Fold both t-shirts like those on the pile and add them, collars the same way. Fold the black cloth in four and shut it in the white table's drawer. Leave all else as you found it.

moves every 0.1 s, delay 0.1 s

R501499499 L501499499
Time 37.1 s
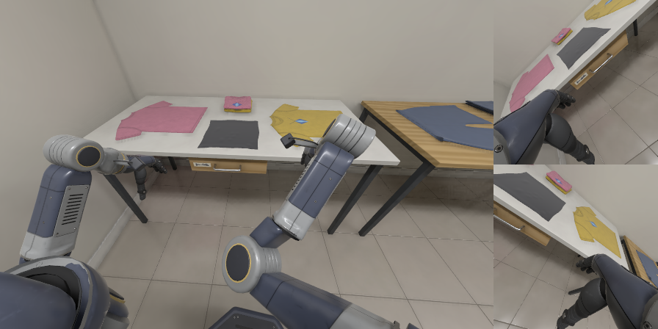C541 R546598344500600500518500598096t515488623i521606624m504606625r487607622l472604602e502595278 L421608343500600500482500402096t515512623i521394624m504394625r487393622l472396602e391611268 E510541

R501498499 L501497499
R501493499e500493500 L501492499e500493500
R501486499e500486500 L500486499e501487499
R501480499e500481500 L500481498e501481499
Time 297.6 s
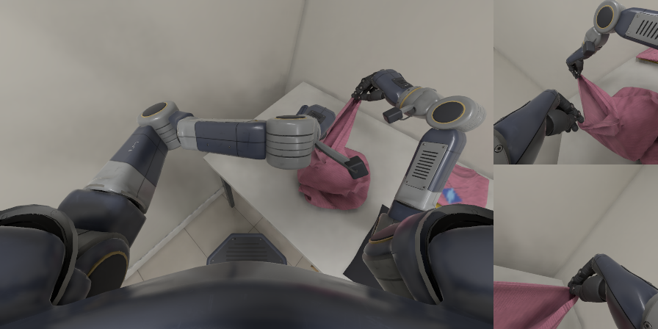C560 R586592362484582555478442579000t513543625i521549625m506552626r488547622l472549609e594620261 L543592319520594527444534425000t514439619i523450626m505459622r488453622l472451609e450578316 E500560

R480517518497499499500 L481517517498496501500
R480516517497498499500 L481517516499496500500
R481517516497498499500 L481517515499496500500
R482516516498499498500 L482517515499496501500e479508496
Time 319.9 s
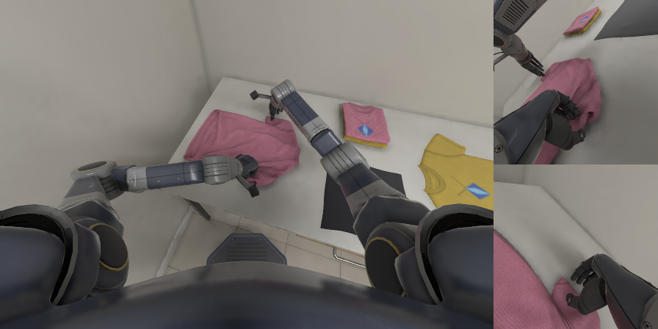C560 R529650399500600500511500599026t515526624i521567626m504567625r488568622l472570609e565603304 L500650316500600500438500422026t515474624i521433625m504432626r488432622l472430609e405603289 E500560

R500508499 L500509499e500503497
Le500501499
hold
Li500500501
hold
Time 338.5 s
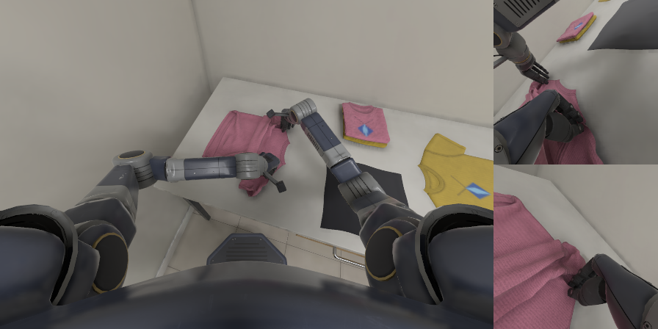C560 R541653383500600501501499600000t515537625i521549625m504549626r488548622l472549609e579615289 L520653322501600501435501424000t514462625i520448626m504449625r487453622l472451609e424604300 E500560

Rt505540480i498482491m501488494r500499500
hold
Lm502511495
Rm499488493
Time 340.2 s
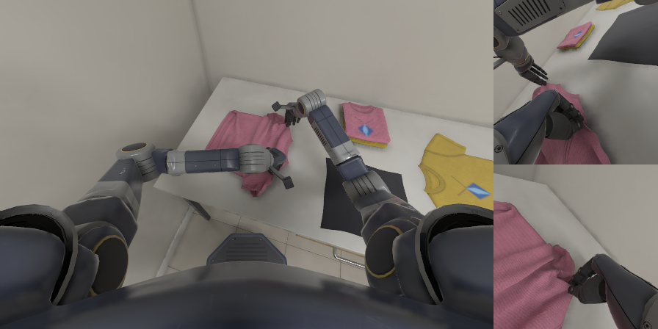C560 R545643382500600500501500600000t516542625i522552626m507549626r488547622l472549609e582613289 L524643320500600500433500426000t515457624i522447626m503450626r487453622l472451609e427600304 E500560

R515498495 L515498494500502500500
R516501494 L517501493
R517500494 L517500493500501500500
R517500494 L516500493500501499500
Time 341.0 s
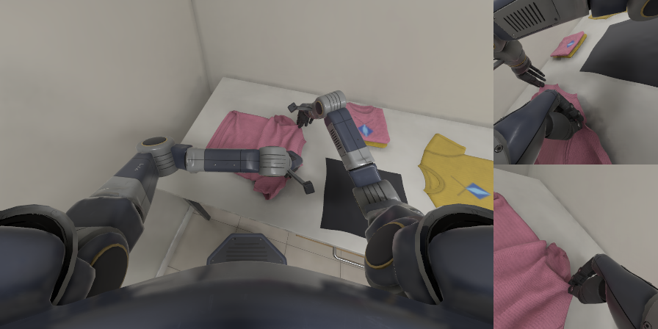C560 R558642378500600500501500600000t516542625i522552626m507549626r488547622l472549609e587614282 L537642316500600499430499429000t515457624i522447626m503449626r487453622l472451609e440598307 E500560

R516500493 L516500493
R516500494 L516500493501501500500e516496502
R516500494 L516500493501502500500e516495502
R517500494 L516501493e515497501
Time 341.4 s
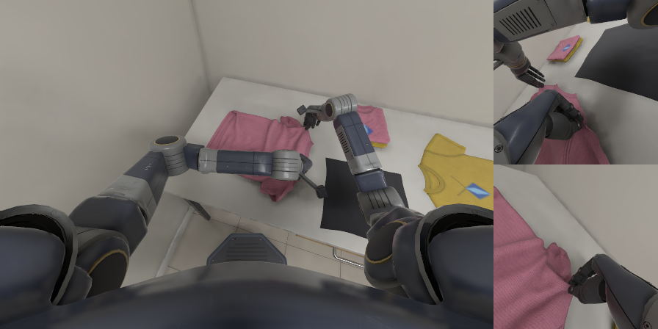C560 R566643376500600500501500600000t516542625i522552626m507549626r488547622l472549609e589615278 L545642313499600499429499430000t515457624i522447626m503449626r487453622l472451609e448598308 E500560

R514500494 L514501494500501499500
R508499496 L508500496
L501499498
hold
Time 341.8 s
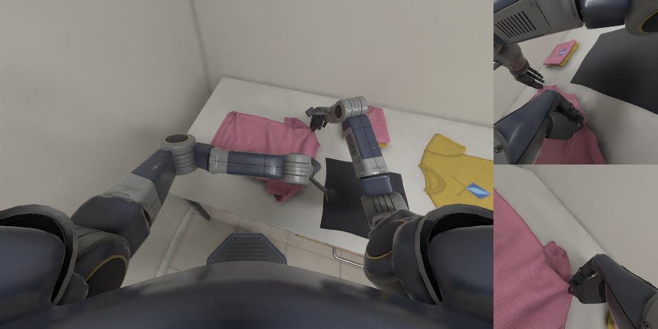C560 R572643374500600500501500600000t516542625i522552626m507549626r488547622l472549609e590616276 L550643311500600500427500431000t515457624i522447626m503449626r487453622l472451609e453597308 E500560

hold
hold
hold
R499500499 L500500499
R500503499 L500504498
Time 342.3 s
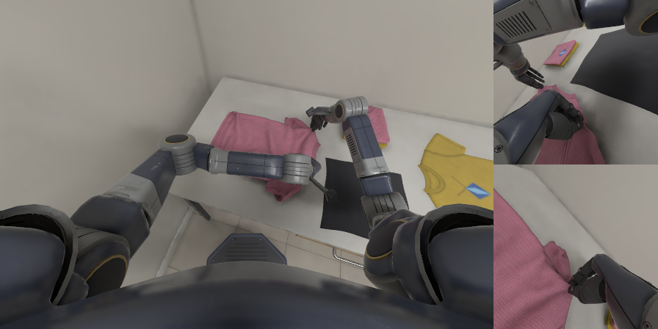C560 R572643374500600500501500600000t516542625i522552626m507549626r488547622l472549609e591616276 L550643311500600500427500431000t515457624i522447626m503449626r487453622l472451609e453597308 E500560

R500507499 L500507497
R501509499500501500500 L500509497
R501509500 L501510497
R501508500500500500500 L501510497
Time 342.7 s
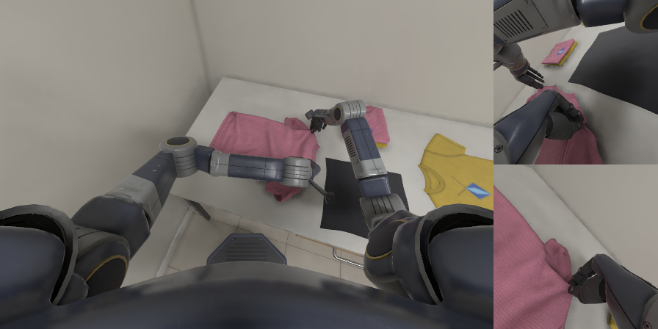C560 R573646374500600500502500600000t516542625i522552626m507549626r488547622l472549609e590617275 L551646310500600500427500431000t515457624i522447626m503449626r487453622l472451609e454598307 E500560

R501509499 L501509497
R501509499 L501509497
R501508499 L500508498
R500504499 L500505498
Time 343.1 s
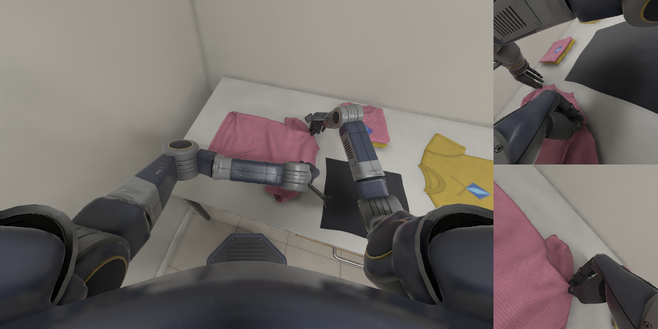C560 R573651374500600500501500600000t516542625i522552626m507549626r488547622l472549609e589618274 L552651310500600500427500431000t514457624i522447626m503449626r487453622l472451609e454601306 E500560

hold
hold
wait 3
Rt503531483i498482491m498490494r500502500l500502500 Lt504470484i497519491m501508495r500498500l500498500
Rt501513493i499498498m498502498r499511501l499507501 Lt502489494i498505497m501497498r500493500l499493501
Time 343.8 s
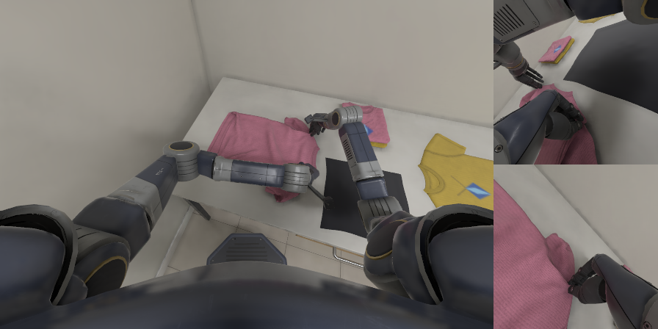C560 R573651374500600500501500600000t516542625i521552626m506549626r488547622l472549609e589618274 L552651309500600500427500431000t514457624i522447626m503449626r487453622l472451609e454601305 E500560

Rt499489499i500511499m499515500r499520501l499518501 Lt501511500i499489499m501486500r499483501l499482501
Rt500479501i500515500m500524502r500516500l500520500 Lt501520501i500484499m501482501r500482500l500481500
Rt500476502i500516499m500516502l501514499 Lt501523502i500484499m501485500r501488499
Rt500487501i500509500m500511501r501507499l501507499 Lt500513501i500491500m500492500r501492499l501493499
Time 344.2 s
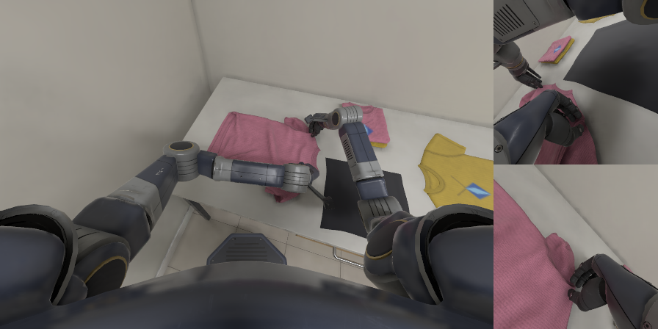C560 R573651374500600500501500600019t515530624i521565626m504563625r487565622l472568610e589618274 L552651309500600500427500431020t515469624i521435625m504434626r487436622l472433610e454601305 E500560

Rt500497500i500502500m500505500r500505500 Lt500504500i500498500m500498500r500495500
Ri500499500 Lt500499500
Ll500499500
Lr500499500
hold
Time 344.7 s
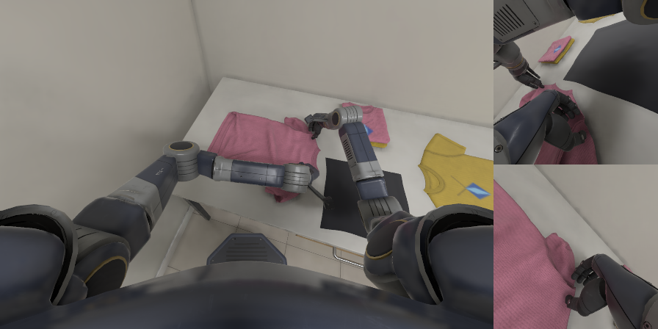C560 R573651374500600500501500600032t515523624i521570625m504570625r487570622l472572609e589618274 L552651309500600500427500431031t515476625i521430625m504430626r488429622l472428609e454601305 E500560

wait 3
R499496500 L498496499
R499489500 L498489499
R499483501 L498484499e501491506
R499482500e507492507 L498483499
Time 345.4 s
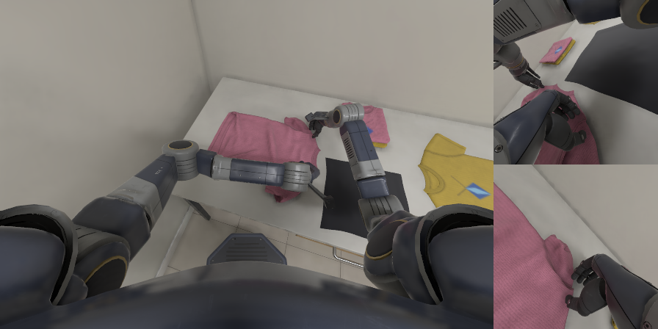C560 R574648375500600500502500600032t515523624i521570625m504570625r487570622l472572609e589618274 L552648309500600500427500431031t515476625i521430625m504430626r488429622l472428609e454601306 E500560

R499483500 L498483499
R499483500 L497483499
R495484500 L488484501500499501500
R491485498500499500500 L473486506500496501500
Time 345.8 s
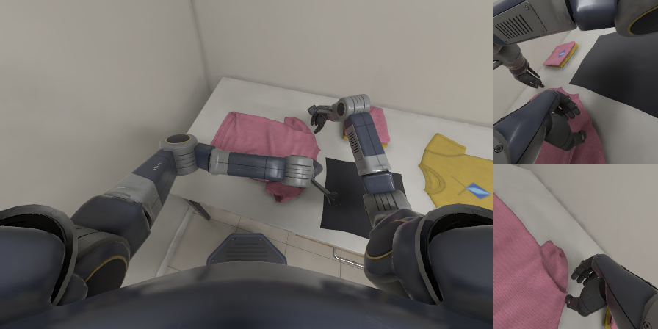C560 R573641375500600500502500600032t515523624i521570625m504570625r487570622l472572609e591615277 L550641309500600500427500431031t515476625i521430625m504430626r488429622l472428609e454597308 E500560

R488486496 L462487510501494500500e467499502
R487486495 L458487511500493500500e464500500
R486487495500499499500 L458487511500493500500e464499498
R487487496 L459488511500494500500e464498497
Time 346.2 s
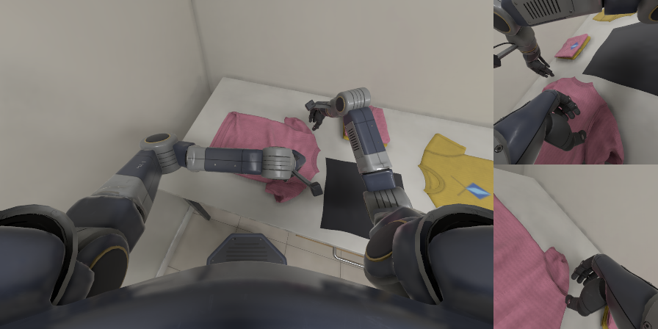C560 R569635374500600500500500600032t515523624i521570625m504570625r487570622l472572609e592614278 L534635314500600500434500425031t515476625i521430625m504430626r488429622l472428609e442597309 E500560

R487487496500499500500 L459488512500494501500e464498495
R487487495 L458488511500493501500e465498492
R487487495 L459487511500493500500e465497490
R487487495500499500500 L459487511500493500500e466496489
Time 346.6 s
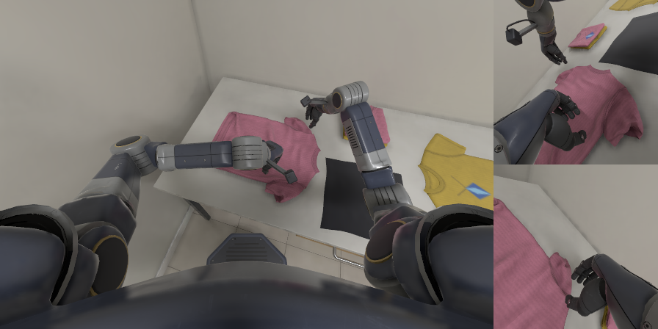C560 R563630372500600500499500600032t515523624i521570625m504570625r487570622l472572609e591612280 L516630319500600500442500418031t515476625i521430625m504430626r488429622l472428609e426596306 E500560

R487487496 L459487511500493501500e466496488
R488487496500499500500 L459488511500493501500e467494486
R487489494 L460491512500494500500
R485494491500498500500 L461495513500495500500
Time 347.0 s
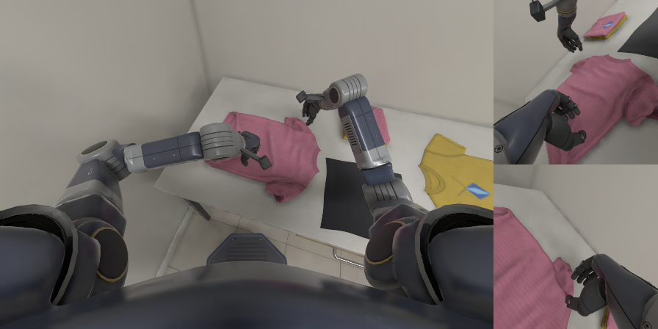C560 R558625370500600500498500600032t515523624i521570625m504570625r487570622l472572609e591611283 L498625324500600500451500413031t515476625i521430625m504430626r488429622l472428609e411594300 E500560

R484497490500497500500 L462498514499495500500
R485497490500498500500 L462499515500495501500
R485497490500498500500 L463500515500496501500e475497477
R485498490500498500500 L463500514500496500500e476496476
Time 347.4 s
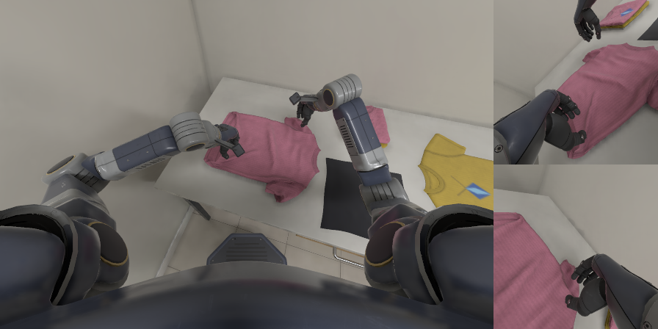C560 R551623367500600500495500600032t515523624i521570625m504570625r487570622l472572609e590611284 L482624331500600500458500409031t515476625i521430625m504430626r488429622l472428609e398594289 E500560

R485497490500498500500 L462500514500495500500e478497475
R485497490500497500500 L462499514500495500500
R485497490 L462499515500496500500
R485497490500498500500 L463500515500496500500
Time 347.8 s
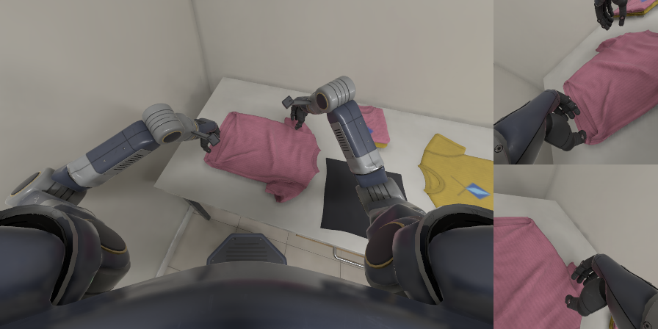C560 R545622363500600500491500600032t515523624i521570625m504570625r487570622l472572609e589612284 L465624337500600500464500407031t515476625i521430625m504430626r488429622l472428609e389593278 E500560

R488498492500498500500 L471500511500496500500
L487499504
L498499500
hold
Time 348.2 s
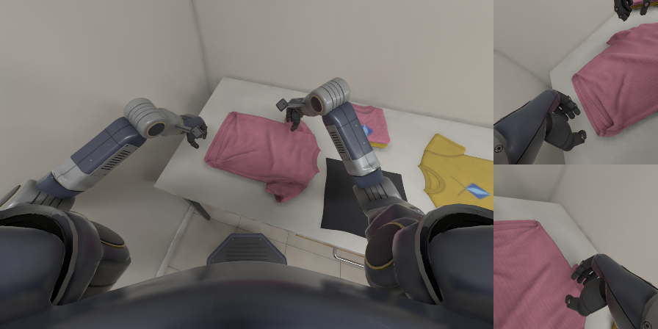C560 R541622360501600501489500599032t515523624i521570625m504570625r487570622l472572609e587613284 L455624341500600499468500405031t515476625i521430625m504430626r488429622l472428609e385593272 E500560

hold
hold
B500500499
B500502490
B499505474
